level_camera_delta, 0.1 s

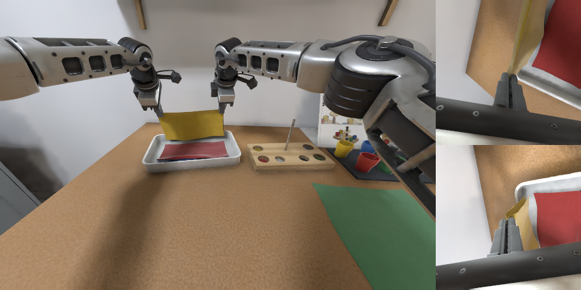R 14 176 550, -7 87 50, 11 50 -86, 2. L -214 178 519, -7 87 49, 11 50 -86, 2. Base. Head -7 31. Camera 325, 0 52 85, 100 0 0

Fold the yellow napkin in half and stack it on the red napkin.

R501511493500501500502 L501511494500499499502 B500500500
